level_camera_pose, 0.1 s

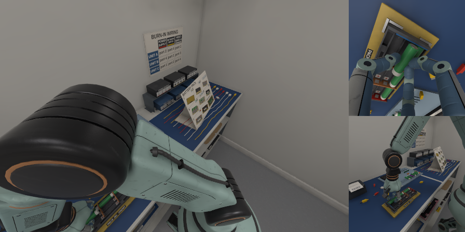R -347 623 48, -8 99 9, -75 -12 65, 11, tips 0 -20 147, 7 8 143, -6 8 144. Base. Camera 680, 0 70 71, 100 0 0
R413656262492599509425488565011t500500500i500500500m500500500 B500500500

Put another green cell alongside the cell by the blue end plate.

R413656262492599508425488565000t500515493i493491495m508490494
